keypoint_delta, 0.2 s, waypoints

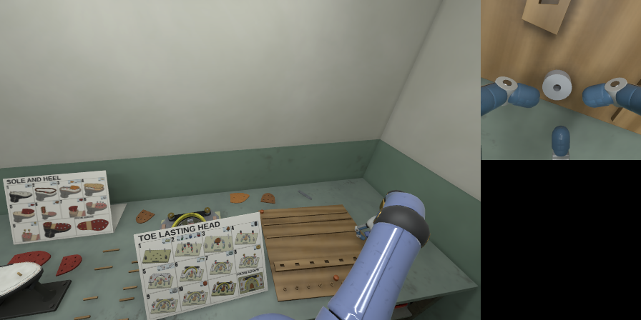R 556 754 489, -1 100 -1, 2 1 100, 44, tips 0 -30 132, 26 15 132, -26 15 132. Base. Camera 806, 0 56 83, 100 0 0

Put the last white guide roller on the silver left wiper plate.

R500502500501500500501500500t500500500i500500500m500500500 B500500500
